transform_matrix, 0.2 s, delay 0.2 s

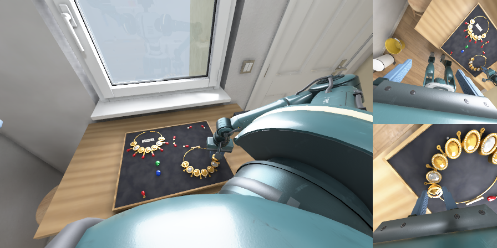R 261 -383 850, 1 -1 -100, 70 71 0, 36. L 389 150 1276, 0 0 -100, 0 -100 0, 110. Base. Head -39 44. Camera 93 -52 1404, 56 -46 -69, -63 -77 0
right matrix: -0.711 0.703 0.007 0.261 0.703 0.711 -0.005 -0.383 -0.008 0.001 -1.000 0.850; gripper: 0.036
left matrix: 1.000 0.001 0.001 0.389 0.001 -1.000 0.000 0.150 0.001 0.000 -1.000 1.276; gripper: 0.110
base: 0.000 0.000 0.000
head: -0.687 0.767

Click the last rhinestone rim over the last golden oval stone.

right matrix: -0.714 0.700 0.007 0.261 0.700 0.714 -0.005 -0.383 -0.008 0.002 -1.000 0.843; gripper: 0.030
head: -0.685 0.766
